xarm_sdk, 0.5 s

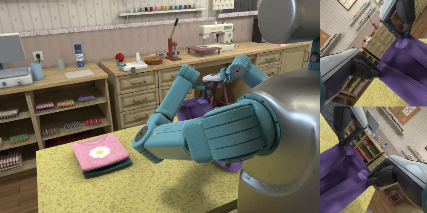R 643 -111 142, 27 1 -96, 92 28 26, 0, tips 16 39 125, 22 48 125, 6 49 125. L 643 38 142, 27 0 -96, -93 27 -26, 0, tips 15 -42 125, 21 -48 125, 6 -49 125. Base. Camera -225 536 547, 83 -40 -38, -45 -89 -5
right.set_servo_cartesian([643.2, -111.0, 142.5, 164.8, 4.0, 105.6])
right.set_gripper_position(0)
right.move_thumb(15.8, 38.9, 125.2)
right.move_index(22.0, 48.4, 125.0)
right.move_middle(6.1, 49.1, 125.2)
left.set_servo_cartesian([643.4, 38.3, 141.7, -164.7, 4.1, -105.3])
left.set_gripper_position(0)
left.move_thumb(15.1, -42.4, 124.9)
left.move_index(21.4, -48.0, 124.9)
left.move_middle(6.1, -49.4, 124.9)
base.move(0.0, 0.0, 0.0)

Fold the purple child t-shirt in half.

right.set_servo_cartesian([598.6, -115.1, 169.8, 156.9, 6.2, 104.9])
right.move_thumb(19.3, 71.9, 109.4)
right.move_index(18.3, 30.0, 115.6)
right.move_middle(5.1, 38.8, 119.5)
left.set_servo_cartesian([599.3, 42.7, 169.0, -156.9, 6.3, -104.7])
left.move_thumb(19.2, -73.8, 109.4)
left.move_index(18.1, -29.2, 115.7)
left.move_middle(4.8, -41.0, 120.1)
base.move(-0.1, -0.1, 0.0)
